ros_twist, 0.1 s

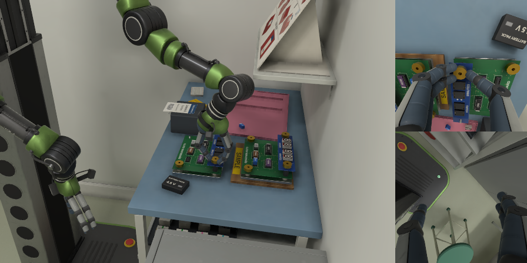R 147 -205 723, 26 -13 -96, 70 -65 28, 126, tips 0 -75 146, 12 74 147, -12 74 147. L 519 -43 872, 9 -2 -100, -99 10 -9, 15, tips 0 17 145, 12 -16 146, -12 -15 146. Base. Camera 601 -959 1503, -13 85 -51, 99 15 2

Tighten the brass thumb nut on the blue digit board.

right_twist: {linear: {x: 0.000, y: 0.000, z: 0.000}, angular: {x: 0.00, y: 0.00, z: 0.00}}
right_gripper: {position: 0.126}
right_thumb: {thumb_x: 0.000, thumb_y: 0.000, thumb_z: 0.000}
right_index: {index_x: 0.000, index_y: 0.000, index_z: 0.000}
right_middle: {middle_x: 0.000, middle_y: 0.000, middle_z: 0.000}
left_twist: {linear: {x: 0.001, y: 0.005, z: 0.002}, angular: {x: -0.02, y: -0.08, z: -2.10}}
left_gripper: {position: 0.000}
left_thumb: {thumb_x: 0.000, thumb_y: 0.000, thumb_z: 0.000}
left_index: {index_x: 0.000, index_y: 0.000, index_z: 0.000}
left_middle: {middle_x: 0.000, middle_y: 0.000, middle_z: 0.000}
cmd_vel: {linear: {x: 0.000, y: 0.000}, angular: {z: 0.00}}
